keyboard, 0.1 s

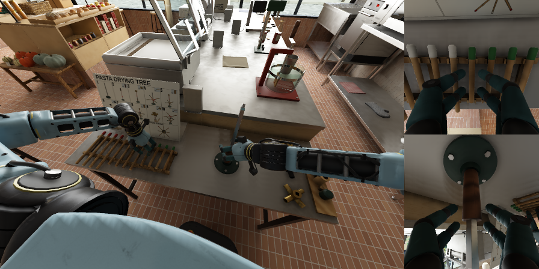R 113 475 313, -35 72 60, -87 -1 -50, 47, tips 18 -31 131, 19 32 131, -19 30 131, -19 -30 131. L -264 542 344, 0 100 0, 97 0 -24, 20, tips 19 18 131, 19 -18 131, -19 -18 131, -19 18 131. Base. Camera 1373, 0 78 63, 100 0 0

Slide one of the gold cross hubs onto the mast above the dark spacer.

R> d4 r1 s6 x2
